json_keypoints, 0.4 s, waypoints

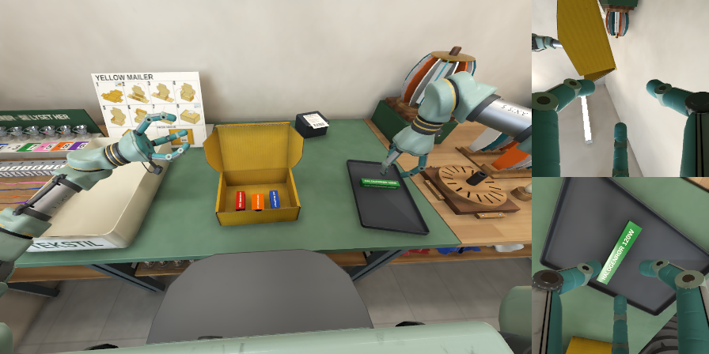R 488 -440 920, 0 0 -100, -99 16 0, 52, tips 0 -34 147, 29 17 147, -30 17 146. L 546 214 1042, 33 -93 15, 81 19 -55, 70, tips 0 43 147, 37 -21 147, -37 -21 146. Base. Camera 104 -4 1328, 67 -4 -74, -6 -100 0
{"right": {"points": [487.6, -439.6, 1039.7, 523.1, -445.6, 919.7, 452.1, -433.7, 919.7], "thumb": [0.0, -34.4, 147.0], "index": [29.2, 16.9, 146.6], "middle": [-29.5, 16.9, 146.3]}, "left": {"points": [506.3, 325.9, 1023.7, 582.2, 222.8, 1017.5, 508.9, 205.3, 1067.0], "thumb": [0.0, 43.4, 146.9], "index": [37.2, -21.0, 146.5], "middle": [-37.5, -21.2, 146.4]}, "base": [0.0, 0.0, 0.000]}

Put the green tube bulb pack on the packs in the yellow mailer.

{"right": {"points": [486.5, -436.8, 960.7, 521.1, -442.4, 840.7, 452.1, -431.5, 840.7], "thumb": [0.0, -32.4, 146.0], "index": [28.8, 16.8, 146.7], "middle": [-29.0, 17.0, 146.4]}, "left": {"points": [506.2, 325.8, 1023.8, 582.2, 222.7, 1017.5, 508.7, 205.1, 1067.1], "index": [37.3, -20.5, 146.4], "middle": [-37.5, -21.3, 146.3]}, "base": [0.1, 0.0, 0.000]}
